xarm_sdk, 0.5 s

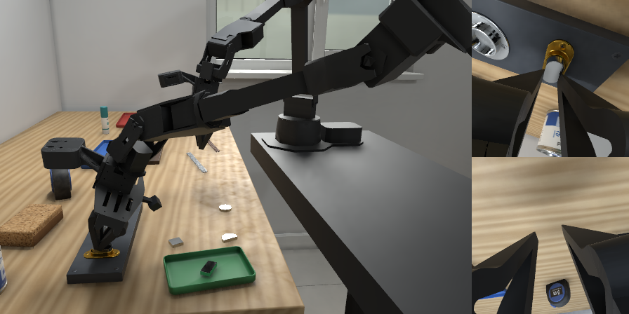R 375 -197 117, 23 4 -97, -6 100 3, 24. L 548 70 41, 42 -17 -89, 7 99 -15, 14. Camera 435 616 338, -16 -94 -30, -99 16 2
right.set_servo_cartesian([375.5, -197.2, 117.4, 178.5, 13.2, -177.1])
right.set_gripper_position(309)
left.set_servo_cartesian([548.3, 70.5, 41.5, -170.2, 25.5, -179.9])
left.set_gripper_position(179)

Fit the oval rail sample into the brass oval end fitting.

right.set_servo_cartesian([375.6, -197.1, 117.4, 178.5, 13.2, -177.0])
left.set_servo_cartesian([549.9, 69.8, 39.7, -175.6, 26.0, -182.3])
left.set_gripper_position(50)
